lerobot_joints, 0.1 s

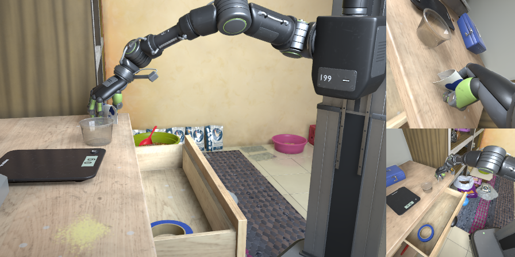R joints 112 9 -58 75 -81 47 90, 530 -497 180, -2 -16 -99, 99 -15 1, 20, tips 17 36 111, 24 70 114, 6 74 114, -11 72 111, -28 74 99. Torso joints 674. Camera 1150 438 473, -70 -66 -28, -69 73 0
{"j1.pos": 111.9, "j2.pos": 9.4, "j3.pos": -58.3, "j4.pos": 75.5, "j5.pos": -80.7, "j6.pos": 46.5, "j7.pos": 90.0, "grip.pos": 24, "thumb_x.pos": 17.2, "thumb_y.pos": 36.2, "thumb_z.pos": 110.8, "index_x.pos": 24.3, "index_y.pos": 70.2, "index_z.pos": 113.7, "middle_x.pos": 6.5, "middle_y.pos": 74.1, "middle_z.pos": 113.8, "ring_x.pos": -11.3, "ring_y.pos": 72.5, "ring_z.pos": 111.2, "little_x.pos": -28.3, "little_y.pos": 73.5, "little_z.pos": 99.1, "t1.pos": 674.0}

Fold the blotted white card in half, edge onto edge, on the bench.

{"j1.pos": 111.8, "j2.pos": 7.7, "j3.pos": -58.7, "j4.pos": 76.9, "j5.pos": -81.5, "j6.pos": 44.1, "j7.pos": 98.9, "grip.pos": 25, "thumb_x.pos": 16.4, "thumb_y.pos": 33.1, "thumb_z.pos": 111.7, "index_x.pos": 24.3, "index_y.pos": 70.6, "index_z.pos": 113.8, "middle_x.pos": 6.5, "middle_y.pos": 71.4, "middle_z.pos": 113.8, "ring_x.pos": -11.4, "ring_y.pos": 68.8, "ring_z.pos": 111.2, "little_x.pos": -27.7, "little_y.pos": 70.0, "little_z.pos": 99.3, "t1.pos": 674.0}
